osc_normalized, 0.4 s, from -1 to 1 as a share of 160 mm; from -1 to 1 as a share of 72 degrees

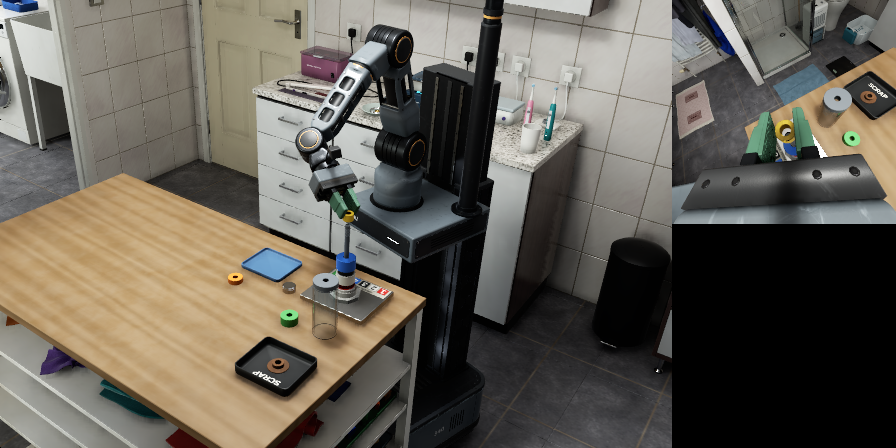R 437 228 256, 9 86 -50, 99 -10 0, 23. Base. Camera 1338 1299 1001, -55 -68 -49, -79 62 3

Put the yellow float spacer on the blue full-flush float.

[-0.002, -0.001, -0.093, 0.000, 0.000, 0.000, 0.63, 0.000, 0.000, 0.000]
